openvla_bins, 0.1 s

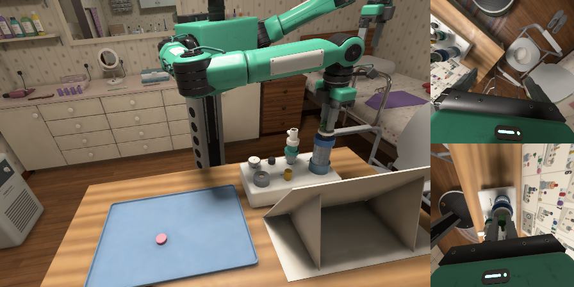R 334 -57 670, 8 84 53, 22 51 -83, 17. L 518 -333 765, 8 84 53, 78 -38 49, 110. Base. Camera 579, -8 -84 -53

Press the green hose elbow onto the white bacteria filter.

128 127 127 128 128 128 17 128 128 128 128 128 128 255 128 128 128
